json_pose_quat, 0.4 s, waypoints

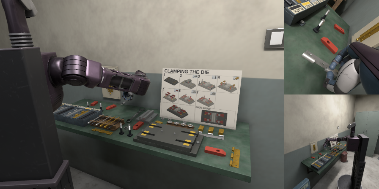R 556 -308 77, 2 3 -100, 57 82 3, 0, tips 15 29 90, 16 46 92, 6 37 53, -9 35 47, -18 35 43. Base. Camera -598 -399 469, 96 -1 -29, -2 -100 -5
{"arm": {"position": [0.556, -0.308, 0.077], "rotation": [0.004, 0.299, 0.954, 0.016], "gripper": 0.000, "thumb": [0.015, 0.029, 0.090], "index": [0.016, 0.046, 0.092], "middle": [0.006, 0.037, 0.053], "ring": [-0.009, 0.035, 0.047], "little": [-0.018, 0.035, 0.043]}, "base": [0.000, 0.000, 0.000]}

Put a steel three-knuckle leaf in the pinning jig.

{"arm": {"position": [0.555, -0.158, 0.101], "rotation": [-0.011, 0.285, 0.958, 0.029], "thumb": [0.015, 0.034, 0.088], "index": [0.017, 0.041, 0.089], "little": [-0.018, 0.035, 0.042]}}
